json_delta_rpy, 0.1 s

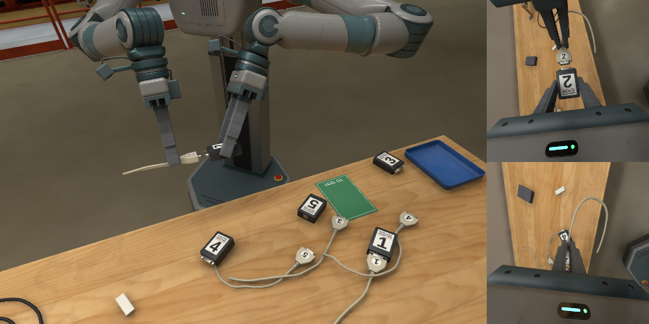R 684 257 229, 30 26 -92, -68 -61 -40, 8. L 610 339 226, 59 -14 -80, -68 -61 -40, 49. Camera 1059 636 645, -66 -37 -65, -43 90 -7

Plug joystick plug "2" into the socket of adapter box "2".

{"right": {"position": {"x": -1.5, "y": 1.8, "z": 0.0}, "rotation": {"roll": 0.2, "pitch": 0.1, "yaw": 0.0}, "grip": 0.00}, "left": {"grip": 0.31}}
